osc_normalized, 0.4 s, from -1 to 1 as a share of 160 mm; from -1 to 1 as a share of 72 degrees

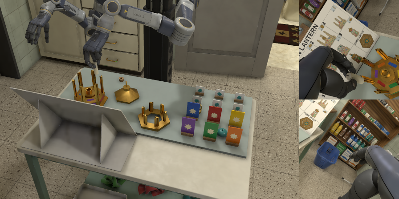R 421 -431 1004, 42 4 -90, 90 9 43, 96, tips 15 -12 123, 21 106 124, 4 106 125, -13 107 122, -28 104 102. L 586 -37 1065, 2 7 -100, -93 37 1, 10, tips 15 -35 124, 24 -60 125, 6 -59 125, -10 -43 56, -22 -41 51. Base. Camera 1598 583 1813, -73 -27 -63, -35 94 1

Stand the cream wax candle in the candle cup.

[0.000, -0.002, -0.001, 0.000, 0.000, 0.000, -1.00, 0.000, 0.000, 0.000, 0.000, 0.000, 0.000, 0.000, 0.000, 0.000, 0.000, 0.000, 0.000, 0.000, 0.000, 0.000, -0.007, -0.263, -0.108, 0.000, -0.001, -0.066, 1.00, -0.003, 0.014, 0.006, 0.000, 0.000, 0.000, 0.000, 0.000, 0.000, 0.000, 0.000, 0.000, 0.000, 0.000, 0.000, 0.000, 0.000, 0.000]
